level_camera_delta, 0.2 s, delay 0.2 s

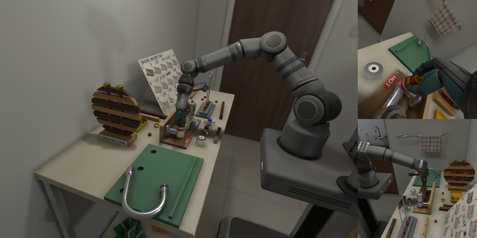R 35 397 688, 1 100 1, -34 1 -94, 23, tips 13 21 104, 20 57 105, 6 56 105. Base. Camera 493, 3 49 87, 100 -6 0

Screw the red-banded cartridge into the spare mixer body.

R501500500501610500485t502526490i498487496m498486494 B500500500
